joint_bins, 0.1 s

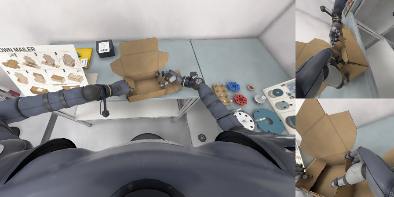R joints 10 33 -23 91 106 -43 -2, 497 -97 915, -16 93 -33, 98 18 5, 51, tips 26 2 127, 20 91 128, 6 45 65, -10 42 57, -22 42 52. L joints 50 60 -85 127 29 -29 4, 421 107 909, 43 -7 -90, -22 96 -18, 13, tips 14 -33 121, 13 -77 125, 6 -44 65, -10 -42 58, -22 -41 52. Torso joints 760. Base. Head -2 64. Camera 106 -3 1450, 44 -2 -90, -4 -100 0

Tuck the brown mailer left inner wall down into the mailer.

128 128 128 128 128 128 128 141 128 128 128 128 128 128 128 128 128 128 128 128 128 128 128 121 132 132 126 124 143 132 1 128 128 128 128 128 128 128 128 128 128 128 128 128 128 128 128 128 128 128 128 128
